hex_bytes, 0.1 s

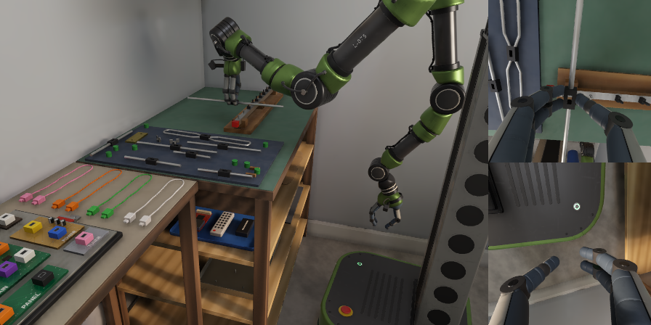R 549 845 1239, -11 99 5, -90 -12 43, 30, tips 0 -24 146, 12 23 147, -12 23 147. L -36 347 1263, 0 100 0, 31 0 95, 13, tips 0 16 145, 12 -14 147, -12 -14 147. Base. Camera 1260, 0 42 91, 100 0 0

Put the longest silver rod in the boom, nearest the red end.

800800800800800800C328008008008008008008008008007B99277FE800800800FFF800800800800800800800800800800800800
